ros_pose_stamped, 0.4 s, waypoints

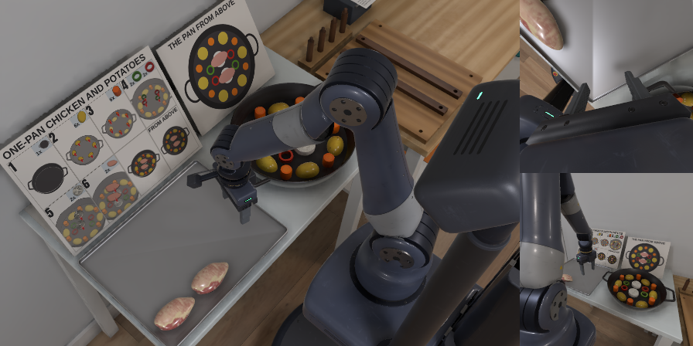R 404 108 953, 0 -1 -100, 96 -29 0, 67. Base. Camera -67 578 2072, 36 -43 -83, -75 -66 1
pose: {position: {x: 0.4036, y: 0.1081, z: 0.9532}, orientation: {x: 0.803, y: 0.596, z: -0.002, w: 0.002}}
gripper: {position: 0.0673}
base: {forward: 0.0000, left: 0.0000, turn_left: 0.000}

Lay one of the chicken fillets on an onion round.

pose: {position: {x: 0.3690, y: 0.2051, z: 0.9499}, orientation: {x: 0.765, y: 0.645, z: 0.000, w: -0.003}}
base: {forward: 0.0000, left: 0.0001, turn_left: 0.000}
